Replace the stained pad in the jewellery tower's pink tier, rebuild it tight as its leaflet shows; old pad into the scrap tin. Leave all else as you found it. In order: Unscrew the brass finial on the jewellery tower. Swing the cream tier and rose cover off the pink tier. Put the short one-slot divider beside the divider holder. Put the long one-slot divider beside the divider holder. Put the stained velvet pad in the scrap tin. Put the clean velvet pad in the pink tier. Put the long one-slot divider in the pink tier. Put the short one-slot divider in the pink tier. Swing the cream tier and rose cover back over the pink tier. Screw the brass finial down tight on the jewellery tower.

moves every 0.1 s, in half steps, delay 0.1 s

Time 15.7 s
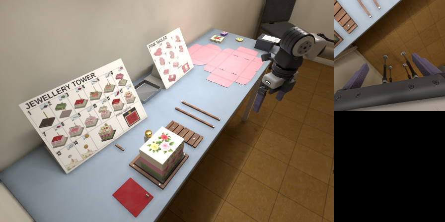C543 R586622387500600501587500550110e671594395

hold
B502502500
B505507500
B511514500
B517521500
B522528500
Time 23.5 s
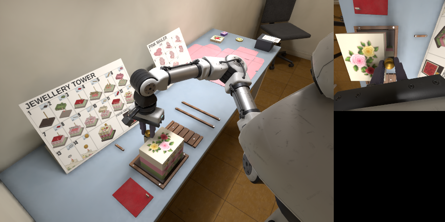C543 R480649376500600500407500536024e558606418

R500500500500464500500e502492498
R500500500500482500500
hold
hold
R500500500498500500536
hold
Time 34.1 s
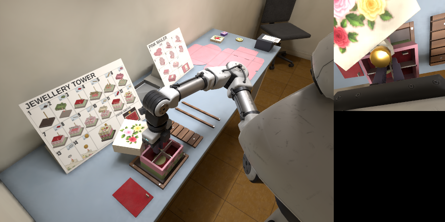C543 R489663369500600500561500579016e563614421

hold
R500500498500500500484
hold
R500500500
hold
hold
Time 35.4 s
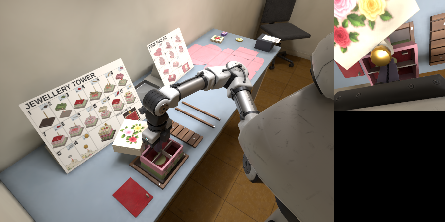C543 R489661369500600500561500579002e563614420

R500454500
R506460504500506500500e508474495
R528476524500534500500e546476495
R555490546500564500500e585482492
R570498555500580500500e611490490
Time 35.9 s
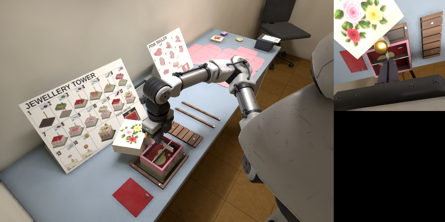C543 R491651371500600500568500573002e566607419

R570500555500582500500e610488482
R568504555500582498500e606488476
R570510555500580498500e603492470
R570522555500580498500e601498466
R568534555500580500500
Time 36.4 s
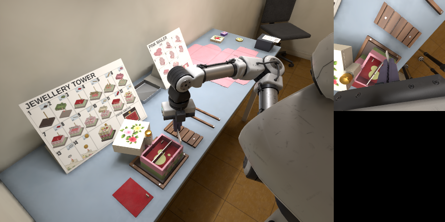C543 R509651385500600500599500510002e594605414

R566550555500580500500
R564562551500576500500
R551570540500560498500
R532570526500540498500
R515558513502520500500e515518493
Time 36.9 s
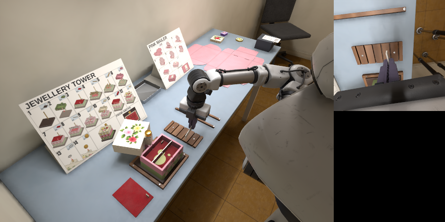C543 R525665399500600499584500446002e616609405

R506540504e508510497
R502518500
R500506500
hold
hold
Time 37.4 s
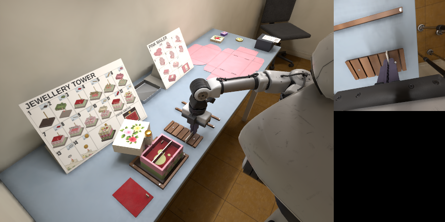C543 R527674400500600500579500439002e618612404

R500502500
R500506502
R502510502
R500510502
R500510500
hold
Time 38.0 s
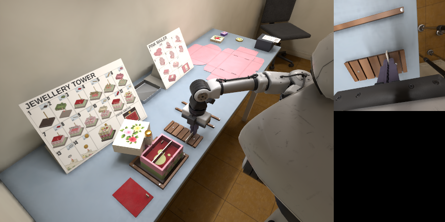C543 R527675401500600500579500439002e618613404

R500504500
R500504500
hold
R500506500
R500500500
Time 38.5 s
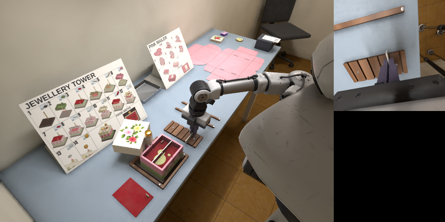C543 R527676401499600500579501439002e618614405

hold
hold
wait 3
R502498500
R504494500
hold
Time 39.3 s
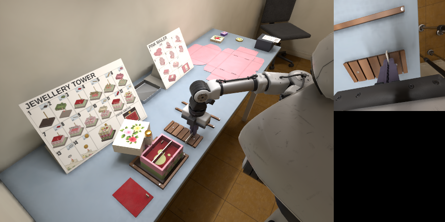C543 R527676401500600500579500439002e618614405

hold
hold
R498500500
hold
R498500500
hold
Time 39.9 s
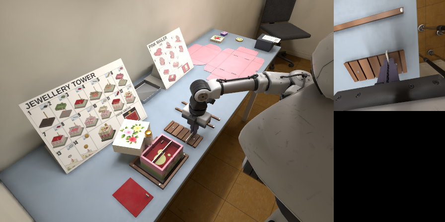C543 R528675401500600500579500439002e618613404

hold
R500502500
R500504500
R500506500
R500506500
hold
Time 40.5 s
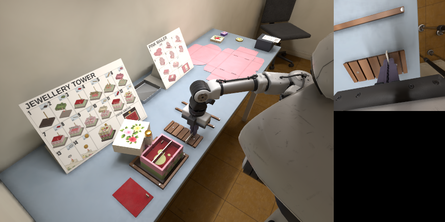C543 R527676401500600500579500439002e618614405

R500504500
hold
R500504500
R500504500
R498506500
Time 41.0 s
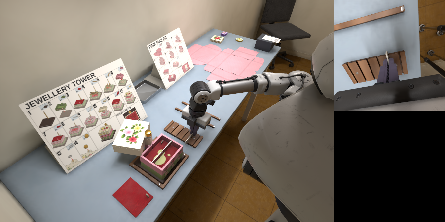C543 R528677401500600500579500439002e618614405

R500506500
R500504500
hold
hold
R500500500500500500514
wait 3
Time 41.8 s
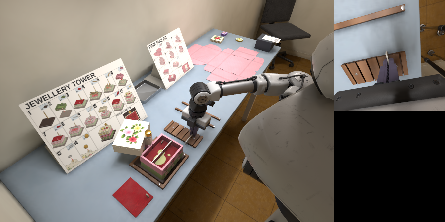C543 R527678401500600500579500439002e618615405

hold
hold
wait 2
R500482500
R498460498
R491434491
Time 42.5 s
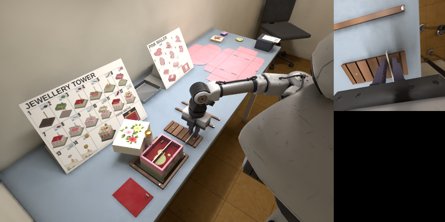C543 R527677401500600500579500439016e618614405

R479422480
R457420459e449444516
R435428437e420438528
R416444419e393438534
R408462411
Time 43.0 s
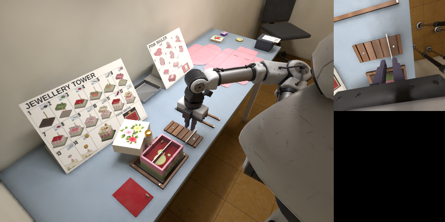C543 R519659393500600501579501439016e609603407

R407480409
R410494413498500500500
R427504426
R446510446e411512515
R468516470e441530516
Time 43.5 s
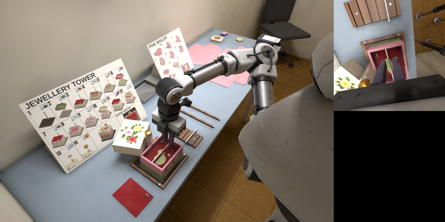C543 R497654370500600500579500439016e577591413

R485524487
R494516496
R500506498500500500500
hold
hold
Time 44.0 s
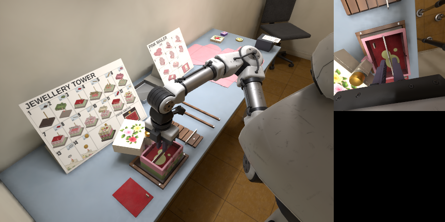C543 R492657366500600500579500439016e568596416

R500516502
R498532502
R498536500
R500530500
R500518500
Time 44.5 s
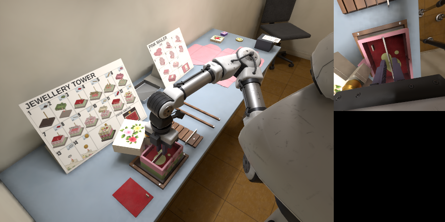C543 R492663366500600500579500439016e568598416

hold
hold
R500498500500500500484
hold
R500500500
hold
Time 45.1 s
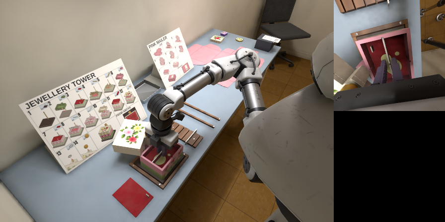C543 R492664366500600500579500439006e567599417

hold
hold
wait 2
R500482500
R500464500
R500450500
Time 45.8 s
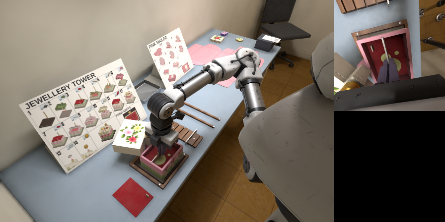C543 R492662366500600500579500439002e567598417

R502448502
R509454515
R518466531
R534482561
R548494588e590522497
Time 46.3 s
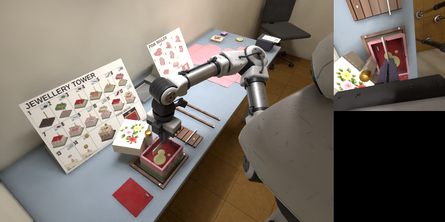C543 R495651371500600500579500439002e572595415

R558508609e607536494
R563520617e605546490
R562542613e595552487
R555562598502500500500e577552486
R537578567e551550492
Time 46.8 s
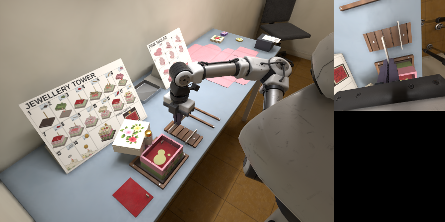C543 R510656398500600499579500439002e597605414

R519584538e526544498
R507572515
R502550504
R500524500
hold
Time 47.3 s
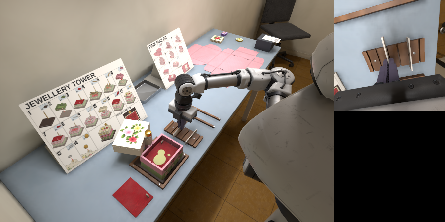C543 R514673406500600500579500439002e604616413

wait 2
R500502500
R498506500
R498510500
R500512500
R500510500
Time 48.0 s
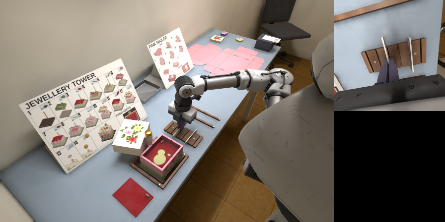C543 R513675406500600500579500439002e604617413

R500506500
R500504500
R500504500
R500504500
hold
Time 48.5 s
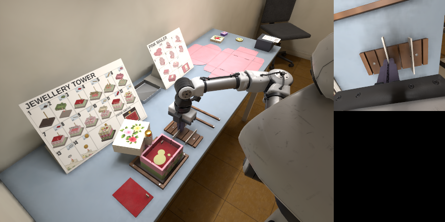C543 R514677406500600500579500439002e604618413

R500504500
R500508500
hold
R500504500
hold
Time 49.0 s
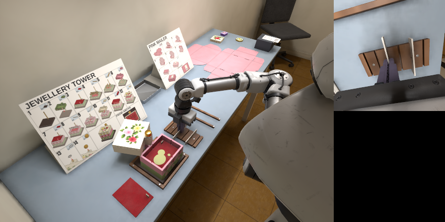C543 R514678406500600500579500439002e604619413

hold
hold
R500500500500500500514
hold
hold
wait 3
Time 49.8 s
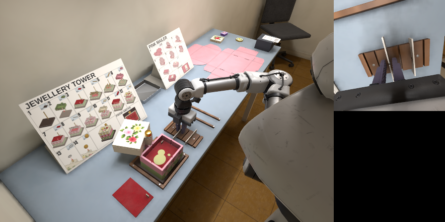C543 R514678406500600500579500439016e604619413

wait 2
R500480500
R498458498
R491438489e490464499
R480430474500500500493e474460504
R460436449e449458512
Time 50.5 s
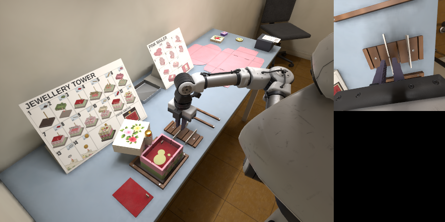C543 R512669404500600500579500439016e603615413

R441448425e424458518
R430456412e404452517
R430460412
R443472430
R460488449498500500500
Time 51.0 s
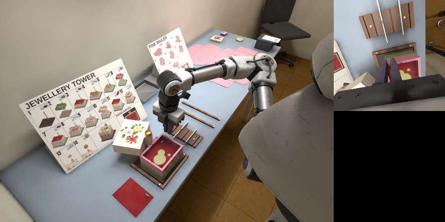C543 R497656384500600501579501439009e584603416

R478508472
R491520487
R498518496
hold
hold
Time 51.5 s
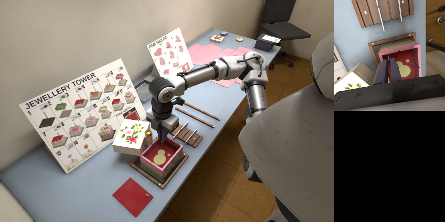C543 R493658379500600500579500439009e575602417

hold
R500502502
R500506502
R500510502
R502512500
R502512500
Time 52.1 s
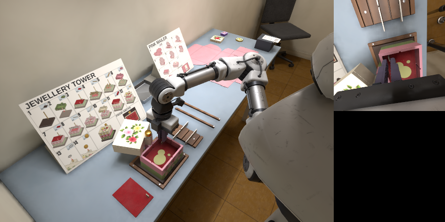C543 R493660379500600500579500439009e575603418

R500512500
R500512500
R500512500
R500512500
R500512500
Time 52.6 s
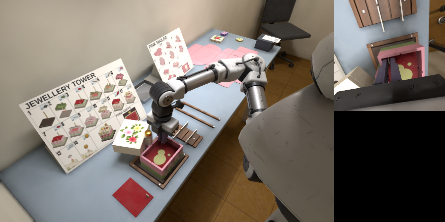C543 R493663379500600500579500439009e575604418

R500514500
R500512500
R498510500
hold
hold
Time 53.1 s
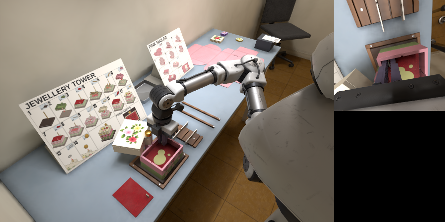C543 R493666379500600500579500439009e575606419

hold
R502500500500500500492
hold
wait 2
R500500500
hold
